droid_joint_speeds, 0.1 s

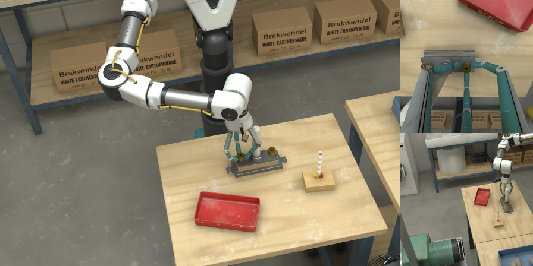R joints 73 33 -83 94 -105 89 4, 499 -63 65, 0 0 -100, -56 -83 0, 21, tips 0 -18 199, 14 10 199, -13 9 199. Torso joints 433. Camera 1693 -390 1519, -67 12 -73, 26 96 -8

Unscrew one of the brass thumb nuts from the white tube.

[-0.09, -0.01, 0.12, 0.00, -0.06, 0.08, 1.50, 0.87, 0.000, 0.000, 0.000, 0.009, 0.009, 0.001, 0.000, 0.000, 0.000, 0.000]
